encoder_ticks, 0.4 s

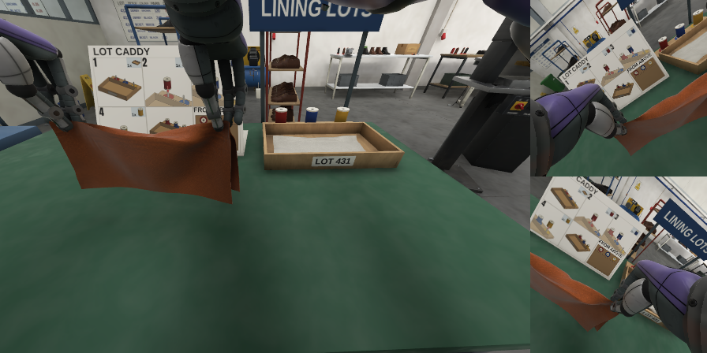R joints 157 8 -76 98 -101 101 -95, 488 95 182, 6 1 -100, 100 7 6, 0, tips 16 37 125, 22 50 125, 3 49 126, -13 47 121. L joints 146 76 -60 118 86 -101 44, 471 319 182, 6 0 -100, -100 -7 -6, 0, tips 15 -37 126, 23 -52 126, 3 -52 126, -13 -47 122. Torso joints 198. Base. Camera 234 7 270, 80 6 -60, 8 -100 0
3837,2139,1188,3167,901,3200,964,0,16,37,125,22,50,125,3,49,126,-13,47,121,3708,2910,1369,3392,3027,904,2543,0,15,-37,126,23,-52,126,3,-52,126,-13,-47,122,198,0,0,2048

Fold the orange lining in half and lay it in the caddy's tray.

3814,2265,1190,3176,883,3170,844,0,17,57,117,20,38,121,4,44,123,-13,47,121,3706,2737,1350,3341,2955,878,2640,0,17,-60,118,20,-38,120,4,-46,123,-13,-47,122,198,0,0,2048
